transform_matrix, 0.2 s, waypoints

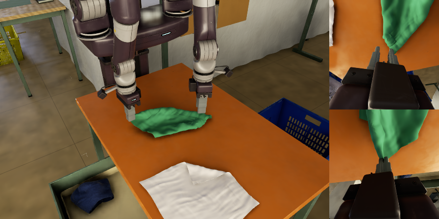R 281 -181 859, 0 0 -100, 100 3 0, 2. L 431 34 907, 0 0 -100, -86 51 0, 26. Base. Camera 992 -461 1481, -67 41 -62, 54 84 -3
right matrix: -0.031 1.000 0.002 0.281 1.000 0.031 -0.002 -0.181 -0.002 0.002 -1.000 0.859; gripper: 0.002
left matrix: -0.510 -0.860 -0.004 0.431 -0.860 0.510 -0.004 0.034 0.006 0.001 -1.000 0.907; gripper: 0.026
base: 0.000 0.000 0.000

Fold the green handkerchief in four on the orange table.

right matrix: 0.186 0.982 0.009 0.289 0.983 -0.186 0.000 -0.187 0.001 0.009 -1.000 0.855; gripper: 0.003
left matrix: -0.409 -0.913 -0.005 0.415 -0.913 0.409 -0.004 0.032 0.006 0.003 -1.000 0.906
